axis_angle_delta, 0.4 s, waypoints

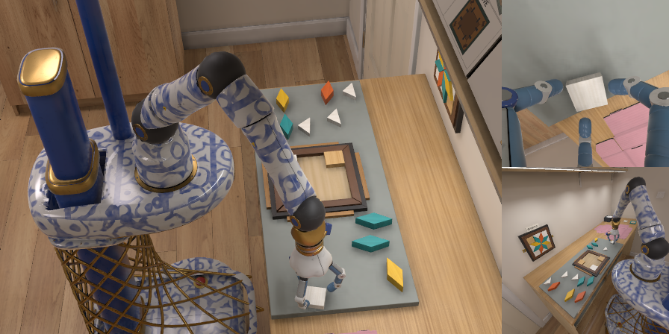R 389 -354 847, 3 -5 -100, 50 -86 6, 63, tips 0 -39 142, 34 20 141, -34 19 141. Base. Camera 283 -1316 2230, 0 70 -71, 100 -6 -7

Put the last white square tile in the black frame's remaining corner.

position: 0.0 0.0 -1.5; gripper: 6.2; thumb: 0.0 0.0 0.1; index: 0.0 0.0 0.1; middle: 0.1 0.0 0.0
base: 0.0 0.0 0.0
